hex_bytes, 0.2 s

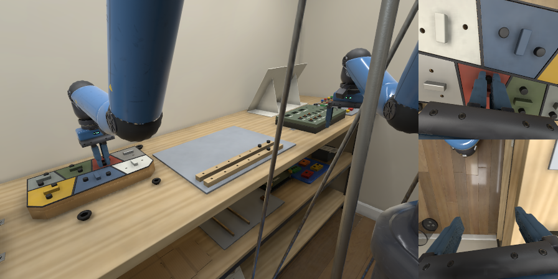R 473 275 729, 0 100 0, -78 0 62, 94. L -370 308 620, 0 100 1, -78 0 -63, 12. Base. Camera 364, -2 38 93, 100 6 0

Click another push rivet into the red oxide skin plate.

8008008008008008000008047FF81E800800800FFF800800800
